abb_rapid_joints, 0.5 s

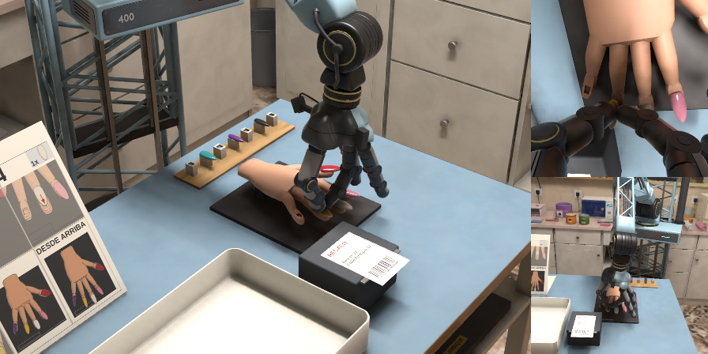R joints 11 48 21 91 -34 48 -68, 796 4 897, 1 -15 -99, -11 98 -16, 0, tips 0 -16 176, 30 100 173, 0 6 175, -30 108 170. Torso joints 525. Camera 1779 -735 1751, -71 45 -55, 54 84 -2
MoveAbsJ [10.9,48.1,21.4,91.3,-34.3,47.9,-67.8], vmax, fine, tool0;
g_MoveTo 0.0;
Set_thumb [0.0,-16.0,175.7];
Set_index [30.3,99.9,173.5];
Set_middle [0.0,5.7,175.4];
Set_ring [-30.3,107.8,170.4];
Set_torso [524.9];

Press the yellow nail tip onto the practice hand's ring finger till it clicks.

Set_thumb [0.0,-10.2,173.6];
Set_index [30.3,100.6,173.6];
Set_middle [0.0,4.5,174.9];
Set_ring [-30.3,111.3,167.5];
